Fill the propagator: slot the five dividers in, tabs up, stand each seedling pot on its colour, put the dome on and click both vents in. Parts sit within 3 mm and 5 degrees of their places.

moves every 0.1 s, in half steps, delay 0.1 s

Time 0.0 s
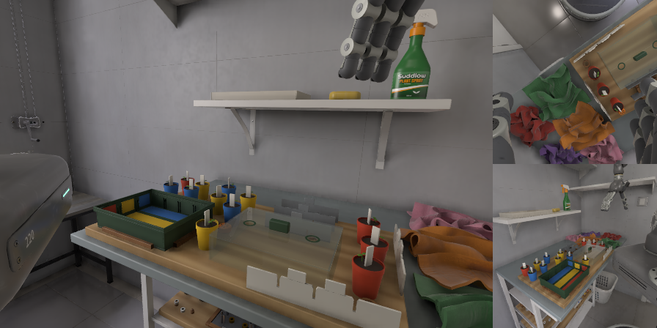C512 R550484318500600500457500590153t500408676i530590678m500590678r470590678e457397290

hold
Ri500503499r500503499
Ri500513494r500513494
Ri500520490r500520490
Ri500528483r500528483
Ri500521485r500521485
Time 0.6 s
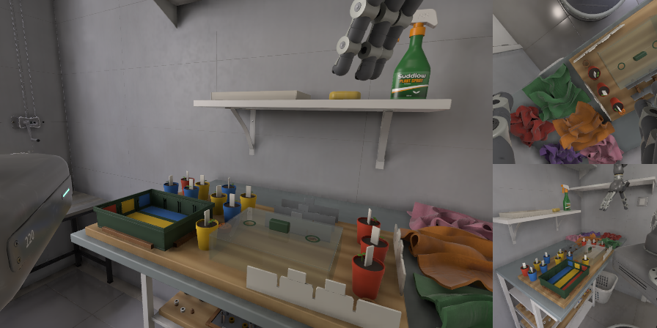C512 R550484318500600500457500590153t500408676i530611668m500590678r470611668e457397290

Ri500511491r500511491
Ri500505496r500505496
hold
Rt500501500i500507494m500499500r500507494
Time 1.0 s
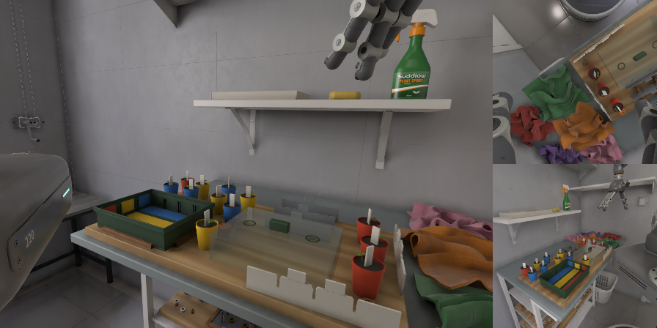C512 R550484318500600500457500590153t500407676i530620661m500590678r470620661e457397290

R496508510t500509500m500491500
R490518524t500512500m500488500
R479532546t500511499m500489499
R470546566t500509499m500490499
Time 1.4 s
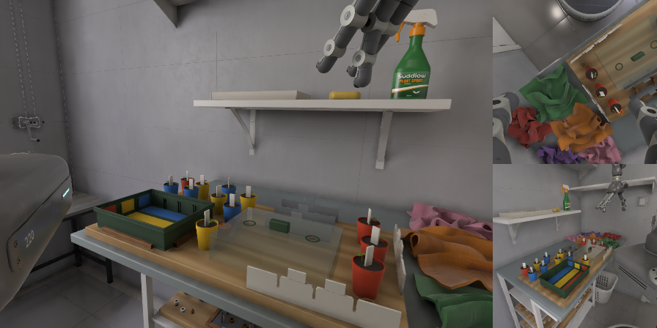C512 R548489323500600500458500591136t500418676i530625657m500578678r470625657e457397291

R465556575t500508500m500489500
R465558575t500507500m500488500
R471546562t500507500m500488500
R480532544t500507500m500488500
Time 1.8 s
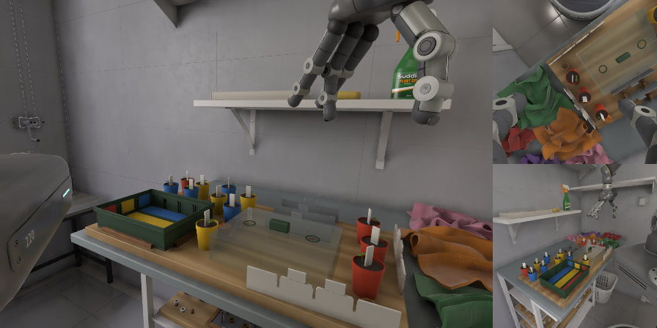C512 R540500339500600499458500591114t500427676i530625657m500564678r470625657e459398294

R490516524t500507500m500488500
R497506508t500508499m500488500
Rt500509500m500488500
Rt500509500m500488500
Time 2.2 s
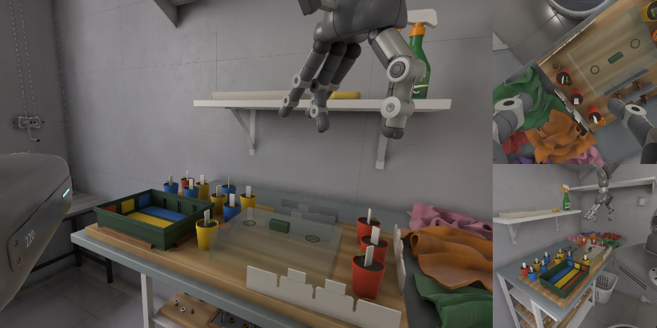C512 R539503342500600500457500590091t500436676i530625657m500550678r470625657e460398295

Rt500510500m500488500
Rt500510500m500488500
Rt500510500m500488500 B496500500
Rt500510500m500488500 B485500500
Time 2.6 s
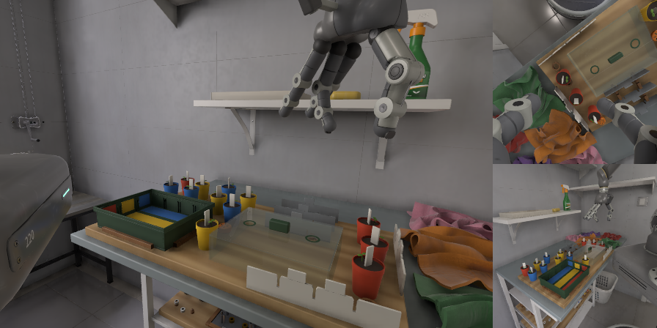C512 R539503342500600500457500590066t500446676i530625657m500535678r470625657e459398295

R496498500t500511500m500488500 B470500500
Rt500512500m500488500 B459500500
Rt500512500m500489500 B459500500
Rt500512500m500495500 B468500500
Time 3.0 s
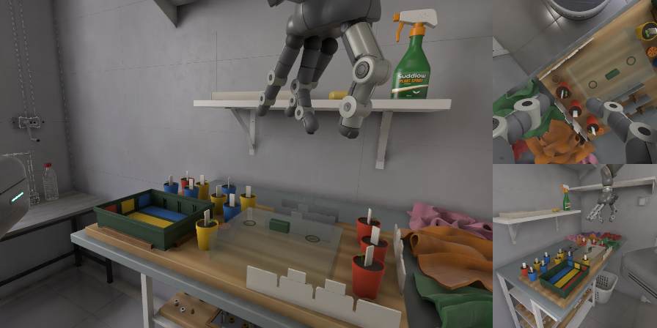C512 R523502335500600500457500590039t500459676i530625657m500521678r470625657e445398288

Rt500513500m500496500 B484500500
Rt500513500
Rt500513500
Rt500503499m500495498
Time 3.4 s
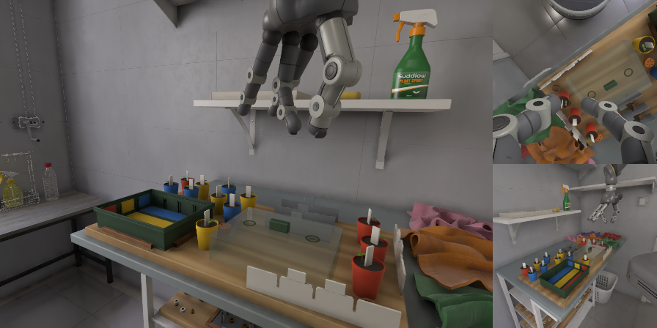C512 R521503334500600500457500590021t500473676i530625657m500517678r470625657e441398286

Rt500514495i500497502m500477490r500497502
Rt500505500i500500499m500501500r500500499
Rt500513496i500499501m500487494r500499501
Rt500499502i500502498m500513505r500502498
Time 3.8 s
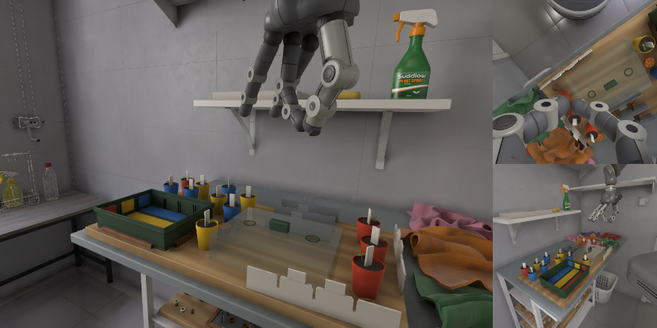C512 R520503333500600500457500590003t500482674i530624658m500508675r470624658e441398286

hold
Rt500496502m500511504
Ri500505496r500505496
R505514496503510499500i500505496r500505496
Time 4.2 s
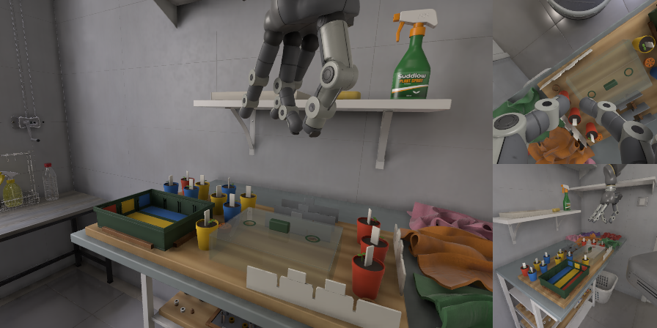C512 R520503333500600500457500590013t500481676i530620661m500517678r470620661e441398286

R513532491508522498500
R522558483515538498500
R529580476521554497500
R536594473524562492500
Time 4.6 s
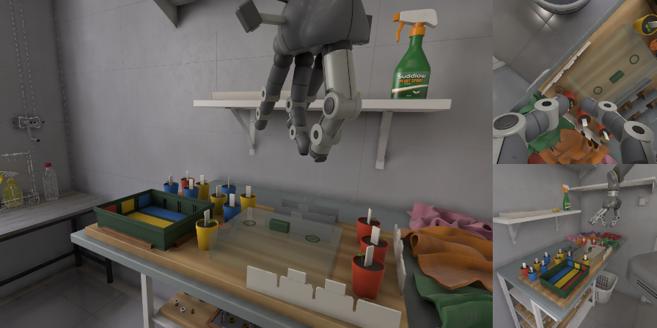C512 R525515330502599510484491598014t500481676i530625657m500517678r470625657e445400284

R536600473525566487500
R532596475521564485500
R528588478517558485500
R520570484511542486500
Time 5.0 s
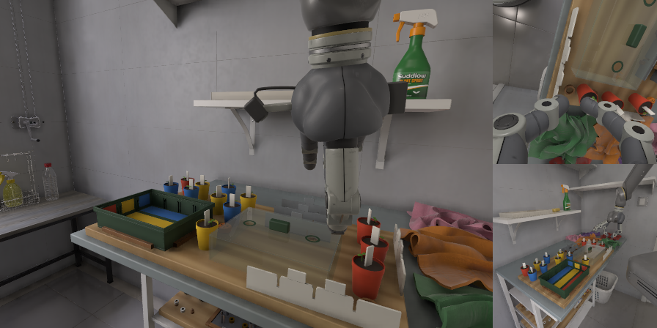C512 R533536325519596520530475592014t500481676i530625657m500517678r470625657e453403283

R511550490505522492500
R502526497503508495500
R501508498
hold
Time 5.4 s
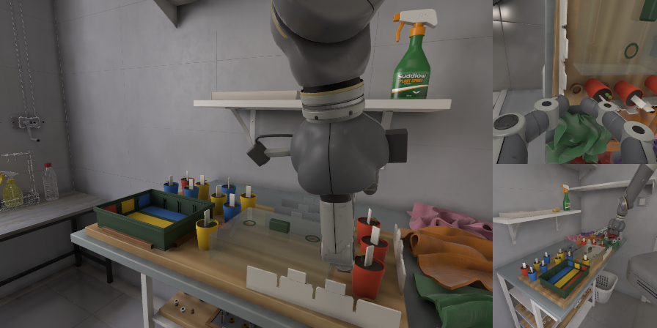C512 R535543324525595521538471588014t500480676i530625657m500517678r470625657e457404283

hold
R500520500
R500538500499500502500
R500548500
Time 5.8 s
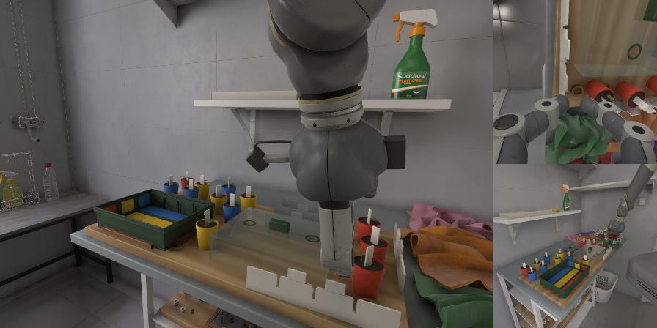C512 R535547324524595521538471588014t500480676i530625657m500517678r470625657e460406283

R499550502
R498540499
R500526500
R499512502
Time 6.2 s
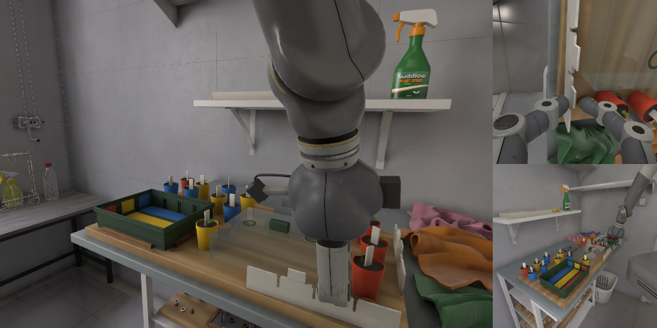C512 R534556324524595521538471588014t500480676i530625657m500517678r470625657e466410284

R500504500
hold
hold
Rt500504500m500496500
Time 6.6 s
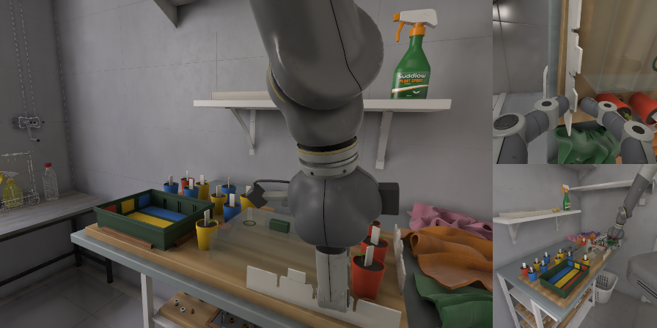C512 R535557324524595521538471588014t500480676i530625657m500517678r470625657e467410284

R499502502
Rt500505500m500495500
R500500500t500504500m500495500
Rt500504500m500495500
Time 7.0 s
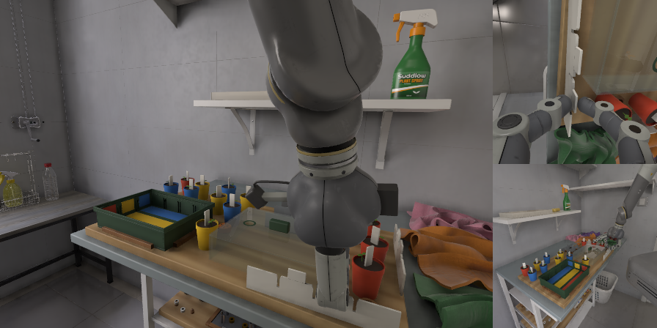C512 R534557324524595521538471588004t500485676i530625657m500512678r470625657e467410284

Rt500504500m500495500
R500498500t500501500m500499500
R500492500t500504498i500498501m500492496r500498501
R500474500t500509495i500495505m500485492r500495505
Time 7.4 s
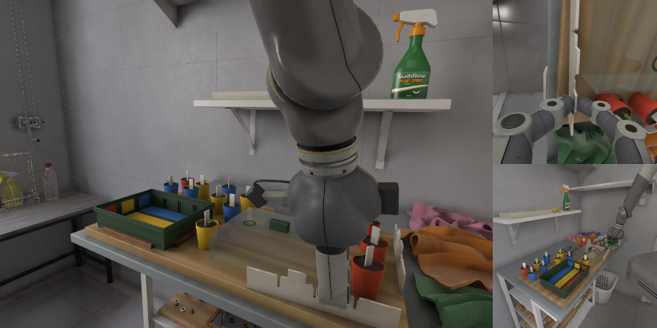C512 R534556324524595521538471588000t500487676i530624658m500510678r470624658e466410284

R500452500t500513494i500493506m500480490r500493506
R500434500i500492506m500482491r500492506
R497424501i500492506r500492506
R493420507i500492506r500492506
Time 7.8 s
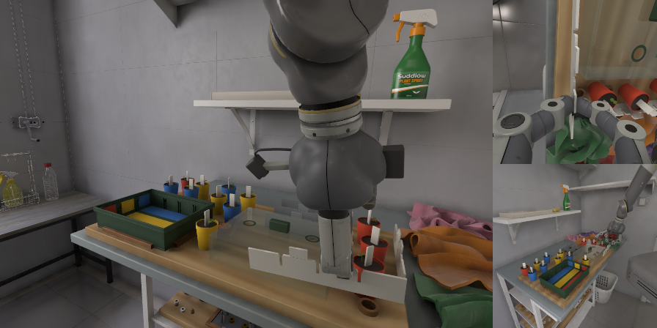C512 R534543324525595521538471588000t500488675i530615665m500508677r470615665e456404283

R482424517i500492505r500492505
R457446542499502502500i500492505r500492505
R432470566496502502500i500492505r500492505
R418488581495500504500i500492505r500492505
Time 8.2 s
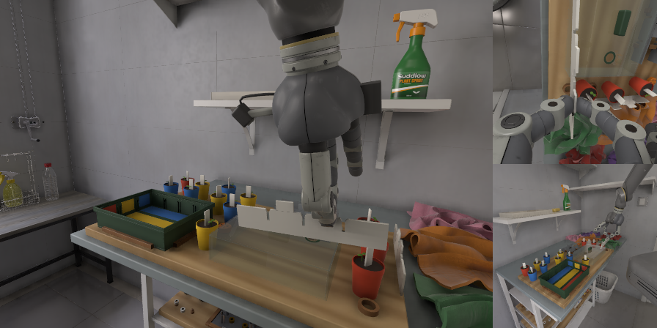C512 R525530333524595519539473588000t500488675i530606671m500508677r470606671e442399287

R414496585496500502500i500492504r500492504
R412500584496502502500
R412500584496502502500
R414500585496500502500i500496501r500496501
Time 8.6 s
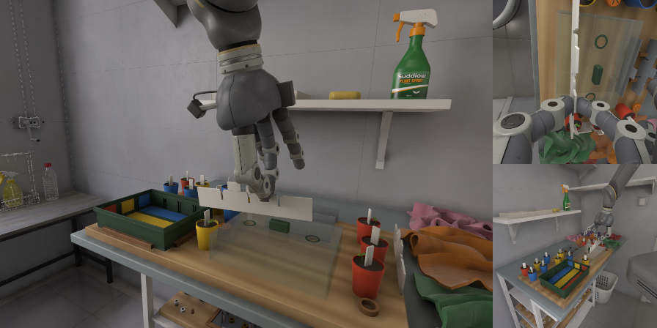C512 R505530351523596515540476589000t500488675i530598675m500508677r470598675e434397293

R412500584497500505500
R412500584497502505500
R415500583496502502500
R412502584496500502500
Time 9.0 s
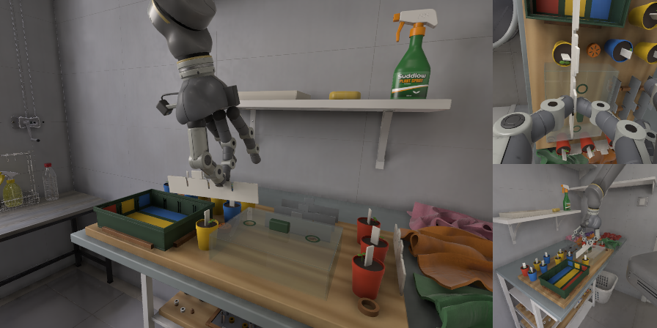C512 R485530370521597512541480589000t500488675i530594676m500508677r470594676e431397298

R412500584498500503500
R414500585498500503500
R416504582498500503500
R426524569498502503500
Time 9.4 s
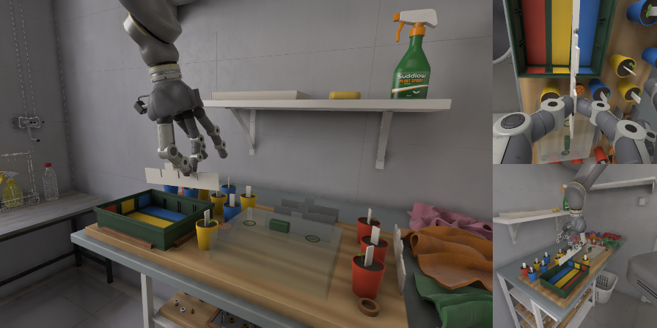C512 R465530388520598509542483589000t500488675i530594676m500508677r470594676e433399308

R442544555
R468552532499500502500
R489544510
R498526499
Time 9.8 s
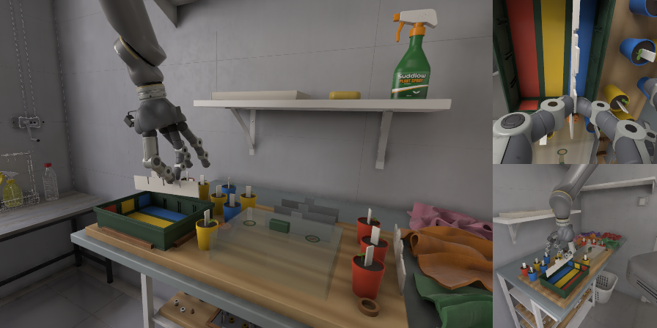C512 R457540396519598507543485589000t500488675i530594676m500508677r470594676e437404319

hold
hold
hold
hold
hold
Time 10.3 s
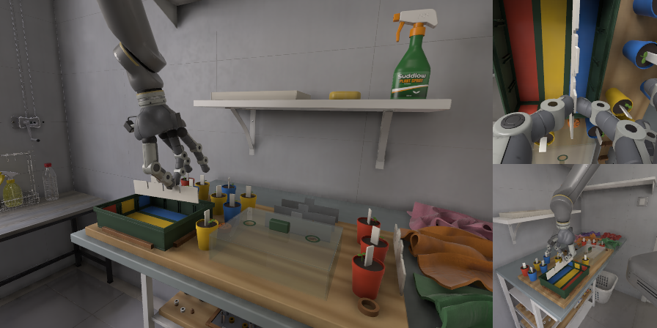C512 R457541396519598508543485589000t500488675i530594676m500508677r470594676e437404320

R502498501493504500500
R503500502488508500500
R503508502491506499500
R501512498
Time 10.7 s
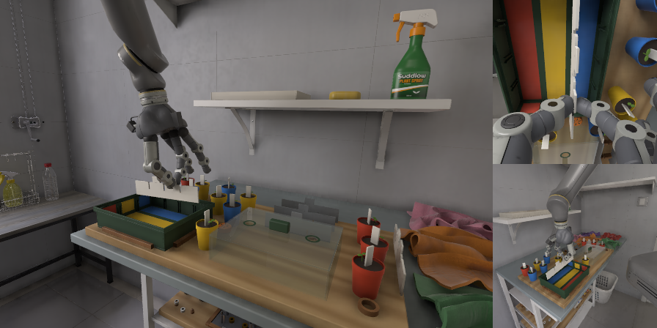C512 R457542396519598501546490588000t500488675i530594676m500508677r470594676e438406323

R497510501
R496508502
R496508502
R500510500
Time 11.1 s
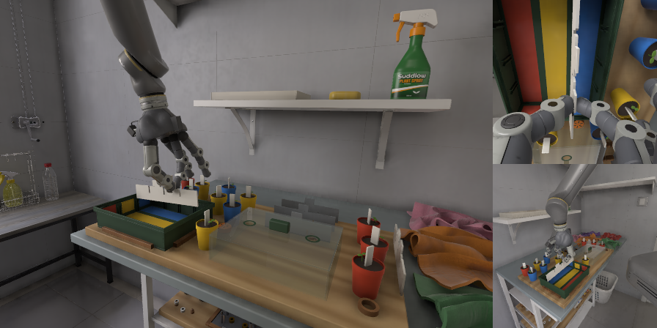C512 R457544396519598501546490588000t500488675i530594676m500508677r470594676e438407324

R504516498502500504500
R507520497505500508500
R505524496
R501528498
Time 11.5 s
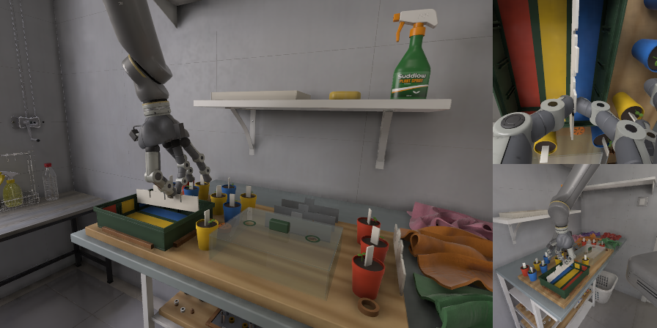C512 R458548396516599503546489588000t500488675i530594676m500508677r470594676e441408325

R501528498
R504524498
R502522497
R502520497
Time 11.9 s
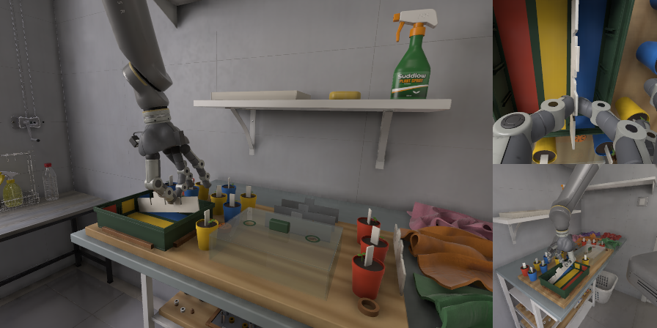C512 R457552396516599504546489588000t500489674i530594676m500509677r470594676e442410328

hold
hold
hold
R503498499
R503484499
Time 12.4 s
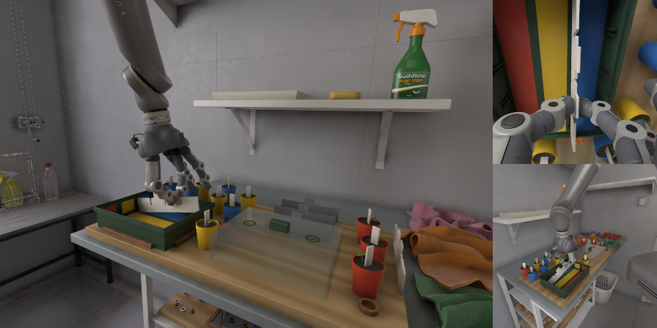C512 R457552396516599504546489588000t500489674i530594676m500509677r470594676e442410328

R501472498
R499466497502500501500
R501472498506500509500
R502482497511498516500
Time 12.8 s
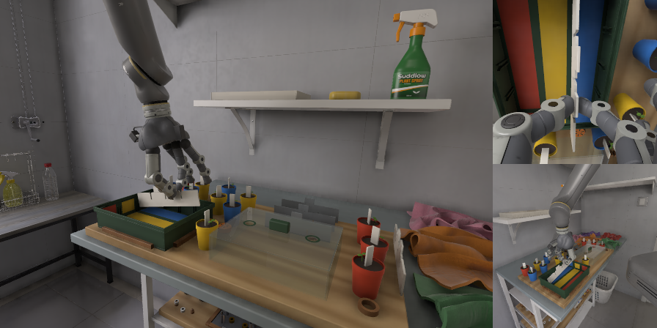C512 R457546396515599505546489588000t500489675i530594676m500509677r470594676e441407322

R505488496515498521500
R502492497515500521500e539498461
R501496498509500513500
hold
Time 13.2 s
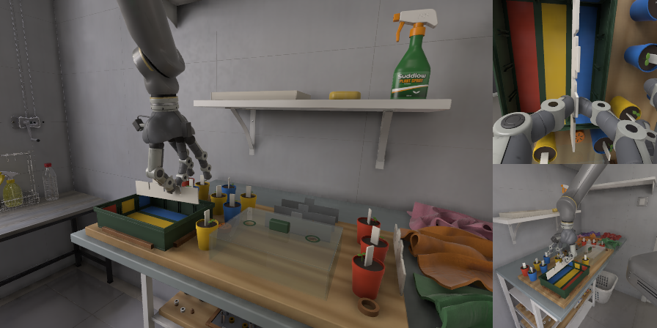C512 R458544395501599514547487587000t500489675i530594676m500509677r470594676e447406315

R499500502502500501500
hold
hold
R492500483
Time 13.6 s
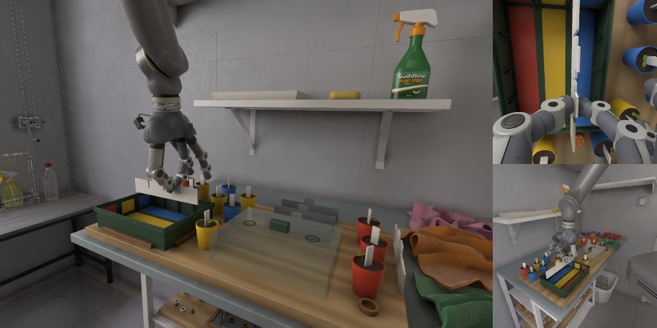C512 R458544395500599515547487587000t500489675i530594676m500509677r470594676e447406315

R482500468498500499500
R477498457497500498500
R475500456497500498500
R482508465
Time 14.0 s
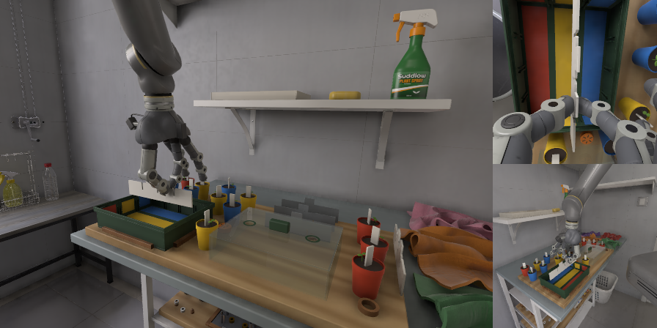C512 R454544388501599514547487587000t500489675i530594676m500509677r470594676e442403311

R487514475498500499500
R494518487
R498518496
R499512502
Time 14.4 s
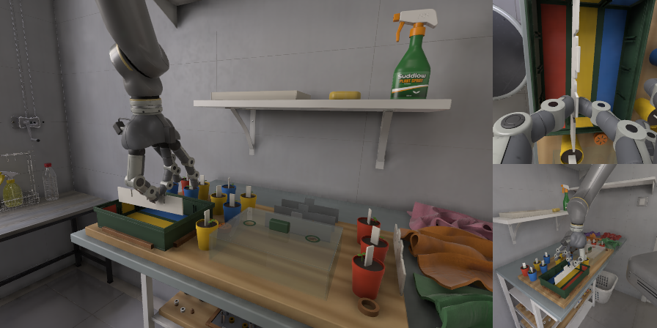C512 R452547383502599513547488587000t500489675i530594676m500509677r470594676e442403311

R496508502
R496508502
R500510500
R504514498502500504500
